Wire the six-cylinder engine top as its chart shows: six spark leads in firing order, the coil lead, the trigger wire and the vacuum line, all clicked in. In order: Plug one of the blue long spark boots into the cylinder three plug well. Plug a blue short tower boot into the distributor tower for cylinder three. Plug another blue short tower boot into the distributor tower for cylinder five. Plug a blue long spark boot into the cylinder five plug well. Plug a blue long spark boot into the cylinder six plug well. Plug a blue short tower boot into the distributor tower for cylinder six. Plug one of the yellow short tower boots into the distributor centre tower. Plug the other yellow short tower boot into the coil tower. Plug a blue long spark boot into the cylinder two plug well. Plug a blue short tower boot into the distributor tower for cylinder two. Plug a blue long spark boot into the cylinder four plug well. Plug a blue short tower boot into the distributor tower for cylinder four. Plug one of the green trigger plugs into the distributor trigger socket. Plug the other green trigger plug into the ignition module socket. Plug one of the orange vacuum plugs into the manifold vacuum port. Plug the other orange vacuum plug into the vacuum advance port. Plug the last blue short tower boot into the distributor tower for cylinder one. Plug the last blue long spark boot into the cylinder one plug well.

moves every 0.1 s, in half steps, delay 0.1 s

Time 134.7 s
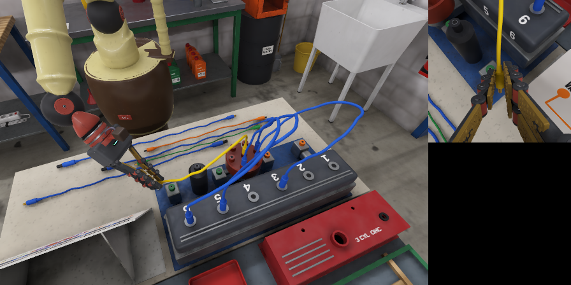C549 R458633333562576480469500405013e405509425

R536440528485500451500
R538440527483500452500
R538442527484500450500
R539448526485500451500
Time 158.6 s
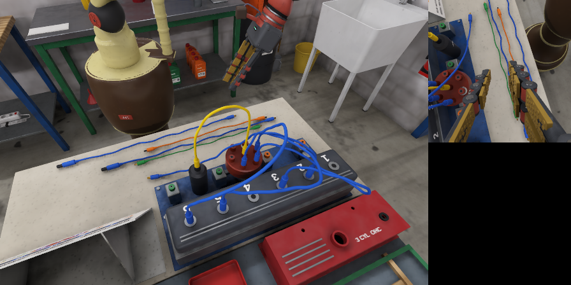C549 R511596395454588495491501600030e458507449

R424492528500566470500
R425496518496566472500
R430502509495566478500
R434504504492566481500
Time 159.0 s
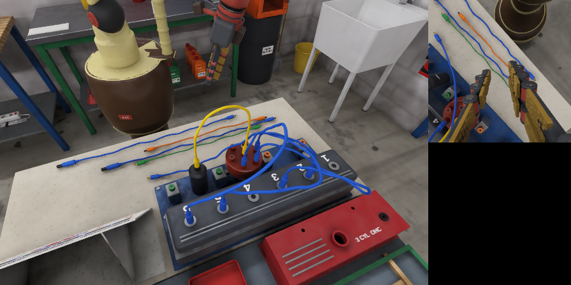C549 R495596400475596510538500593030e436496454

R439508497491566484500
R440510489491566487500
R444514480491566491500
R448518476490568494500
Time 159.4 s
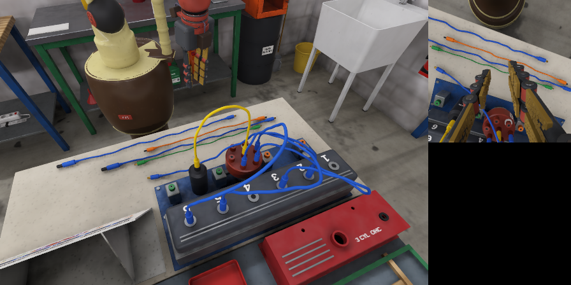C549 R483598399491599511577499564030e421491460

R452520469491568496500
R453522464492568498500
R457522458493566499500
R459526454493566499500
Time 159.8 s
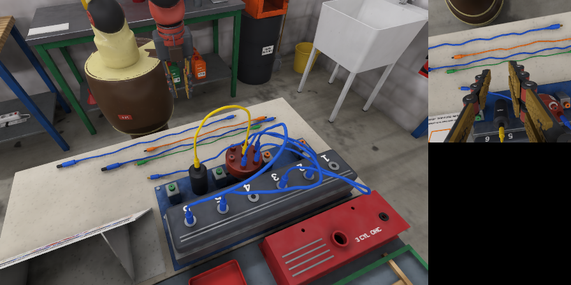C549 R473604391499600508598500518030e414491462

R462528450496568500500
R462530448496568502500
R465530444496568502500
R465530444496568502500
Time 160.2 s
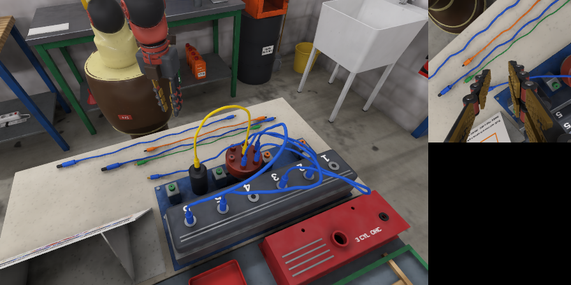C549 R466609382501600505597500475030e414492457

R464528447496568502500
R464530447496568502500
R465530444495568503500
R465532444495568503500
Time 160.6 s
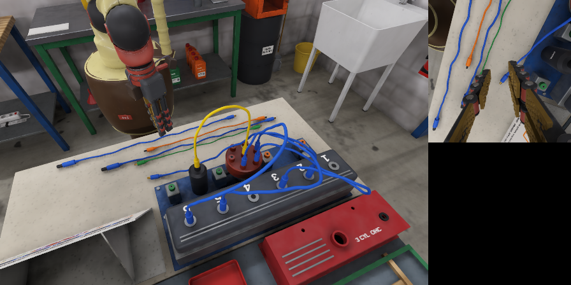C549 R458618368502600503568501426030e415495449

R466538446496566502500
R467550447496564502500
R473572458497552504500
R481586469498536501500
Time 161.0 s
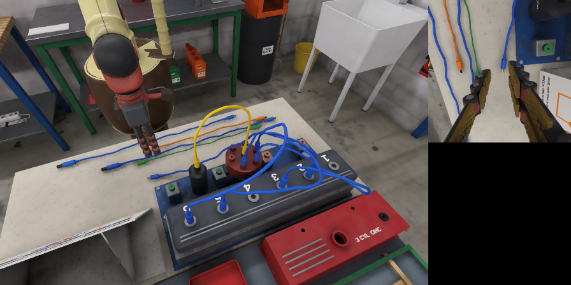C549 R451628356500600500526500403030e415500439

R490580485498518501500
R495558498
R498528505497500499500
R500506504
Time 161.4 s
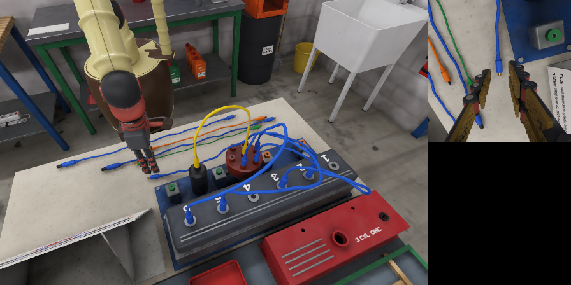C549 R449643353499600501514501401030e418508430

hold
hold
hold
hold
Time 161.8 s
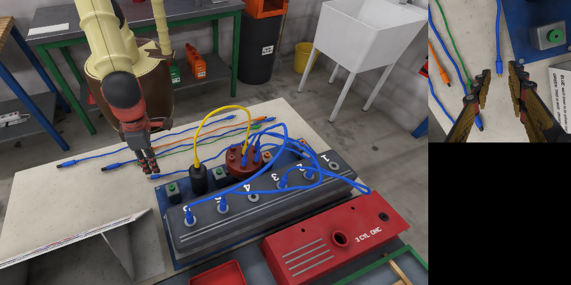C549 R449644354500600500514500401030e418508430

R499498503
R501498502
hold
hold
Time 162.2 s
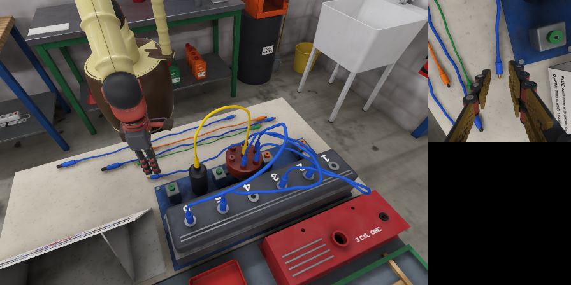C549 R450644353500600500514500401030e418509430

R496498502500500500490
R496506502
R498516501
R498526501500498500500
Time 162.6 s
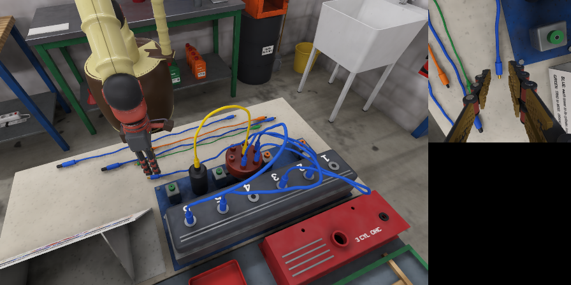C549 R449645353500600500514500401030e418509430

R498532501
R499538503
R499538503498498501500
R499534503
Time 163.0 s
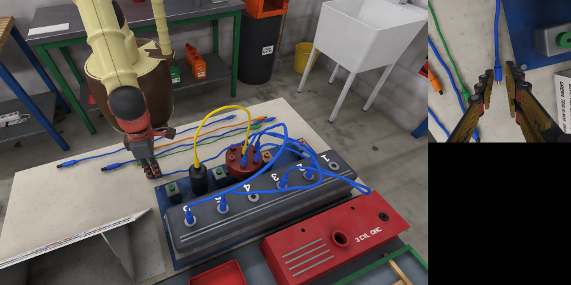C549 R450653353500600500515500401020e420513426

R499528503
R498518501499500498500
R496512502
R496506502
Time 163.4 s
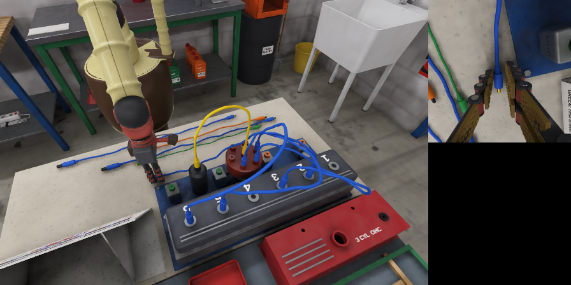C549 R450659353500600500516500401020e421516424

hold
hold
R498498501500500500480
hold
hold
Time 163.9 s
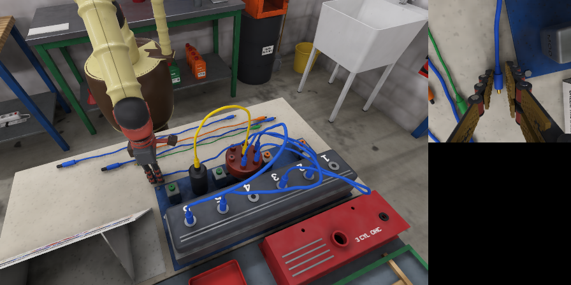C549 R450660353500600500516500401020e421517423

hold
hold
hold
hold
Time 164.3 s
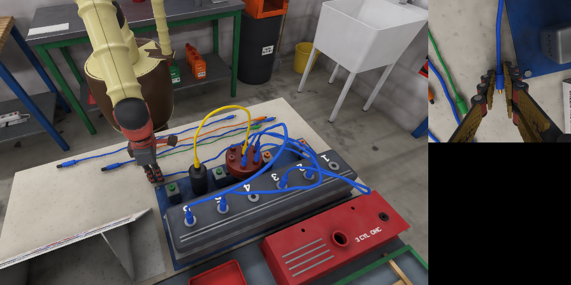C549 R450660353500600500516500401013e421517423

hold
R499484503499500498500
R499460503500500496500
R502432504502504487500
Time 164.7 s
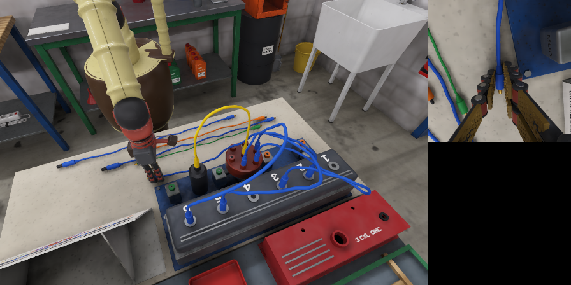C549 R450659353500600500516500401013e421516424

R507414510504508473500
R515408524506512460500
R520408541507514453500
R528412555505514450500
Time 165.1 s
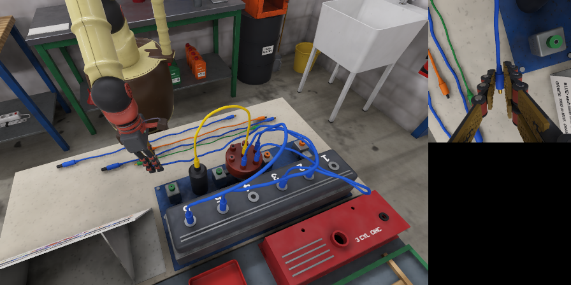C549 R452644355517599501510499401013e414507432

R533416566504514448500
R537422569504514448500
R541426560502514449500
R546436543502514449500
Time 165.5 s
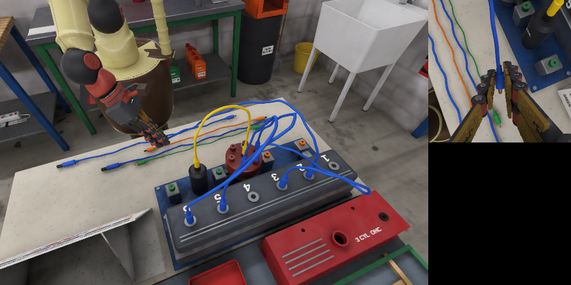C549 R459626368551586498499499400013e405500448

R555446525499514448500
R564458504496514447500
R571466484495514448500
R578476464493516449500
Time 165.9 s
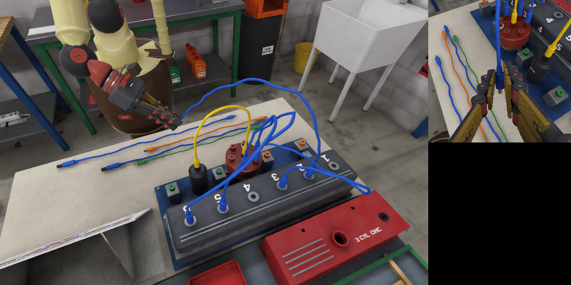C549 R471615373577563490488500401013e402502457

R586486449490516448500
R588494441489516449500e532566426
R586500440489516451500
R580510445490516456500e549574419
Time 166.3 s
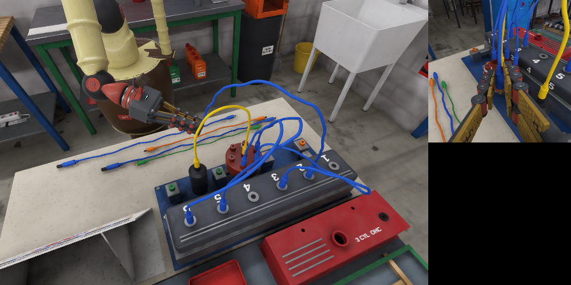C549 R489612363592532479478500402013e406513446

R572524456489514463500e556576419
R556538470492512473500
R539542484494508481500e543562445
R520532496496506488500e529542457
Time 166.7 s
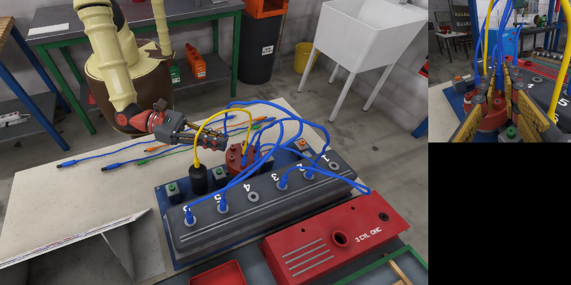C549 R504618352595506470470500405013e416528431

Re517520477
hold
hold
R498498501
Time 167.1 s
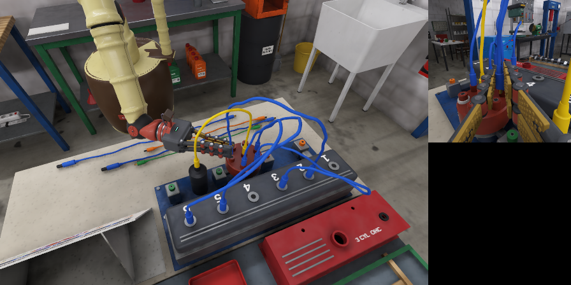C549 R507622351594500467467500406013e420533426

hold
R499498503
R502502508
R507506512
